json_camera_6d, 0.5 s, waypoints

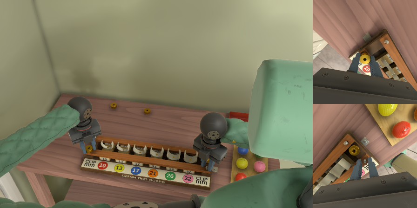R 186 225 1172, 1 74 67, 76 43 -49, 19. L -262 172 1241, 2 74 67, 89 -32 33, 28. Base. Camera 1022, -1 -74 -67
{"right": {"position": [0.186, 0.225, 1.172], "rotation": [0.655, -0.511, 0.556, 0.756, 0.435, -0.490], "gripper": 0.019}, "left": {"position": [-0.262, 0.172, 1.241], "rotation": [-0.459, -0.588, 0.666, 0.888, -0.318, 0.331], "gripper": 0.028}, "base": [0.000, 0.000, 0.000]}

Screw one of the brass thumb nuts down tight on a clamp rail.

{"right": {"position": [0.186, 0.226, 1.171], "rotation": [0.984, -0.130, 0.125, 0.180, 0.663, -0.727], "gripper": 0.019}, "left": {"position": [-0.262, 0.172, 1.241], "rotation": [0.198, -0.661, 0.724, 0.980, 0.119, -0.160], "gripper": 0.020}, "base": [0.000, 0.000, 0.000]}
